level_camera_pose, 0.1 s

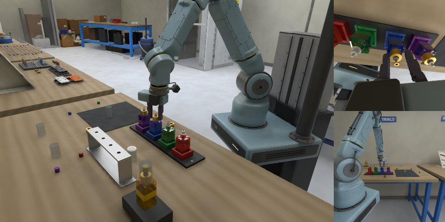R -23 352 768, 0 100 1, -88 0 48, 31. Base. Camera 448, 1 40 92, 100 -2 0
R494588442500600501412500548031 B500500500

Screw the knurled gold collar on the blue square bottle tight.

R495588444500600501400500501031
